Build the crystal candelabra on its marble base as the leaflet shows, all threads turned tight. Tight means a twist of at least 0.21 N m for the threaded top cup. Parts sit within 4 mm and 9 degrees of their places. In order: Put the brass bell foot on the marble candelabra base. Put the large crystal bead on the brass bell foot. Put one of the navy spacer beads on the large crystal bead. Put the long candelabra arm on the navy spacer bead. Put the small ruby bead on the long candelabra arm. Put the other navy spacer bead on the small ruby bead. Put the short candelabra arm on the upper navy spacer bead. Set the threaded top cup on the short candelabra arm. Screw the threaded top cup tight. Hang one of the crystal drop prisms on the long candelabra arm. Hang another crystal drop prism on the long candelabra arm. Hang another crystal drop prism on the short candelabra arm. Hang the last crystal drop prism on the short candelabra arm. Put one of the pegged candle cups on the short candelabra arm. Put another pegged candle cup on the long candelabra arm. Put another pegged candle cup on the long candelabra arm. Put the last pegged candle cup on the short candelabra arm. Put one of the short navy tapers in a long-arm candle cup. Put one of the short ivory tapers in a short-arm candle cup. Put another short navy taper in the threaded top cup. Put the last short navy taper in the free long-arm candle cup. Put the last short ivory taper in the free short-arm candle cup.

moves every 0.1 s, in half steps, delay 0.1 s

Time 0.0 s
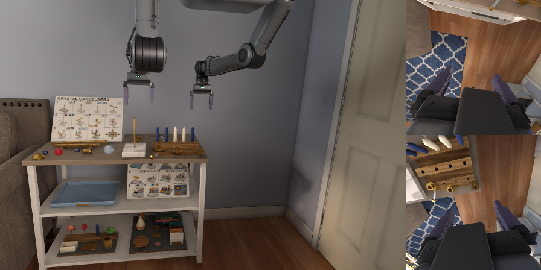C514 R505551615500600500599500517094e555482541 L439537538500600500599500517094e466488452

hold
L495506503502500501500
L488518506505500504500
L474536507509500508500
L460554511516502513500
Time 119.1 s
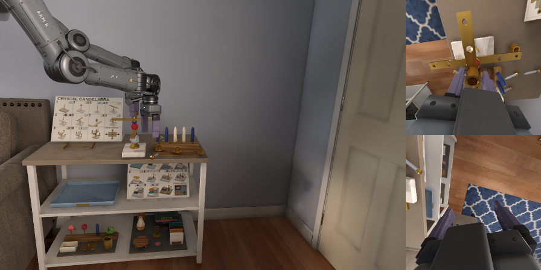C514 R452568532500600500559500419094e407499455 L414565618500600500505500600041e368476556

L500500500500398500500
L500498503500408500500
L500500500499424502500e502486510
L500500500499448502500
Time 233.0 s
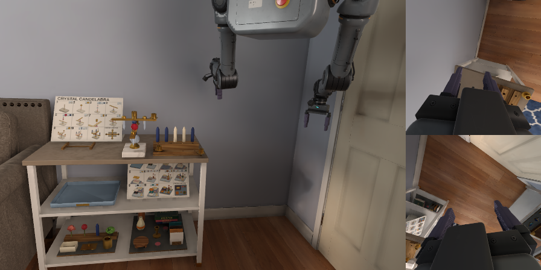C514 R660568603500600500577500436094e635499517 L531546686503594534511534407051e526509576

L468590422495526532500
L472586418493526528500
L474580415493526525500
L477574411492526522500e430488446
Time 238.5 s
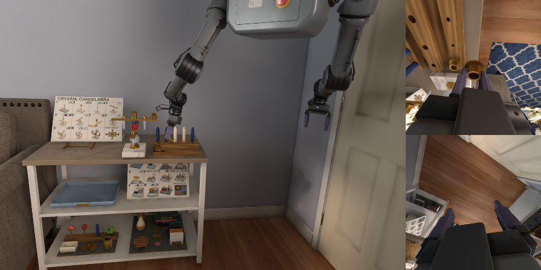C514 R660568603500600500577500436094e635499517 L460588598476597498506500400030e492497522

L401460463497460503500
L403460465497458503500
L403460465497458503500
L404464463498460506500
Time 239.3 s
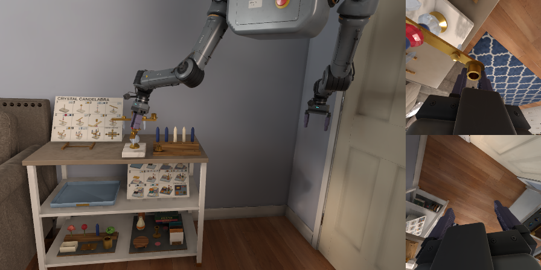C514 R660568603500600500577500436094e635499517 L420573582477595482561500421030e491502534

L484496495499494502500
L491498498
L496498499
hold
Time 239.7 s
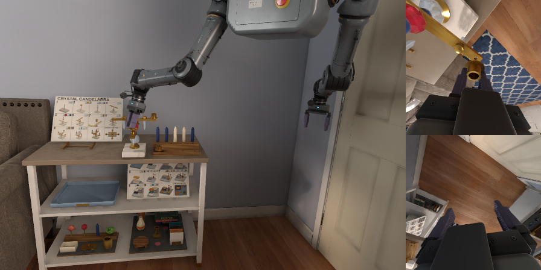C514 R660568603500600500577500436094e635499517 L417572581476595481563500422030e490501535

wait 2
L500504500
L501508498502498501500
L500514497
L500520497
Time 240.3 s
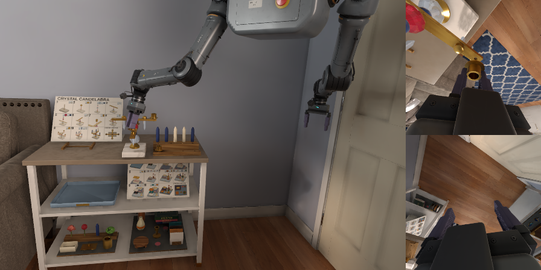C514 R660568603500600500577500436094e635499517 L417574581476595481564501423030e490500534

L498520499
L500520500
L500520500
L500518500
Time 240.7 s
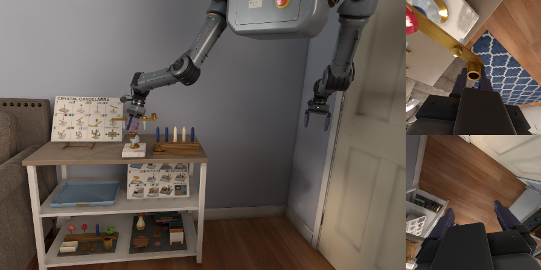C514 R660568603500600500577500436094e635499517 L417579581476595481564501423030e488499533

L500512500
L500508500
hold
hold
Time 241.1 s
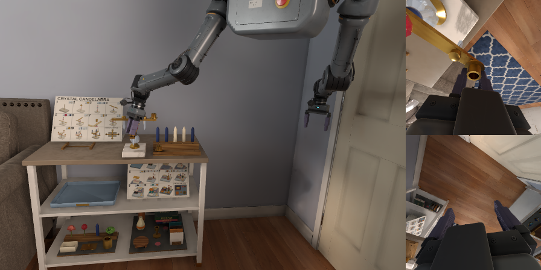C514 R660568603500600500577500436094e635499517 L417581581476595481564501423030e487499533

L501502498500500500521
hold
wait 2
L500502500
hold
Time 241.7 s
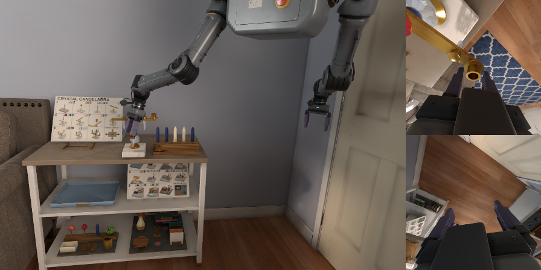C514 R660568603500600500577500436094e635499517 L417581581476595481564501423051e487499533

hold
L502494501
L505486504500502500500
L509474508500504503500
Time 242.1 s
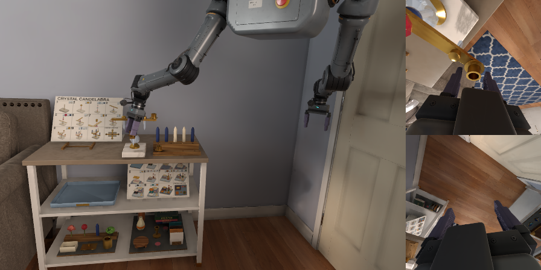C514 R660568603500600500577500436094e635499517 L418580581476595481564501423051e488499533

L517464511500506503500
L529460521503516505500
L539462532505526509500e526500462
L545470539505538517500e505478440
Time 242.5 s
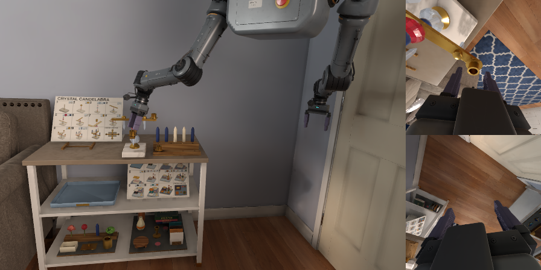C514 R660568603500600500577500436094e635499517 L422572585470594486556505417051e493500528

L553478549504548521500
L559484551503550525500
L562486550501550527500
L563490549497550529500e389404497
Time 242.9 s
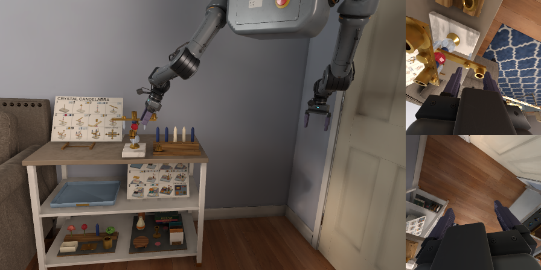C514 R660568603500600500577500436094e635499517 L435567596452588501522513403051e479485514

L563498549496548530500e384412550
L560516541494542529500e396436599
L550538533493536528500e423464636
L540564527494528523500e463500647
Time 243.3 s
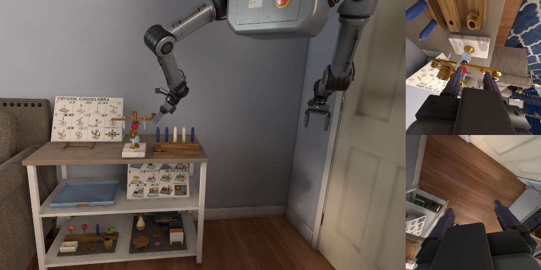C514 R660568603500600500577500436094e635499517 L447568605438577516489511401051e461472526

L532580524494522521500
L526582519495518516500
L521576515496512512500
L516556508495508509500
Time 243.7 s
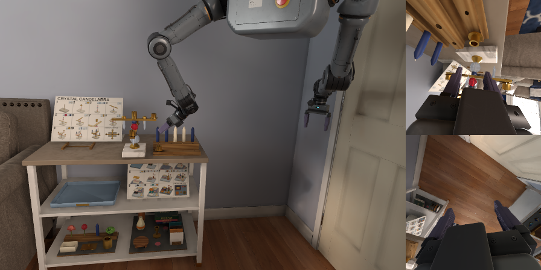C514 R660568603500600500577500436094e635499517 L454585611429566525469503405051e461480557

L512536504498506506500
L504518501
hold
hold
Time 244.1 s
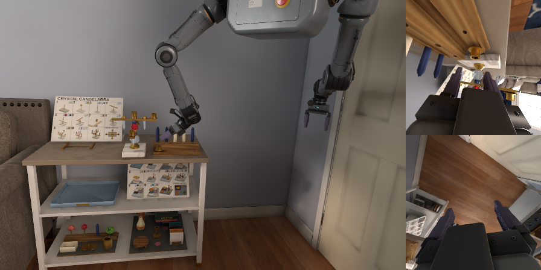C514 R660568603500600500577500436094e635499517 L456592612428564527465500406051e465483561

L500500500
hold
Le509514479
Le520526460
L503502497e528530453
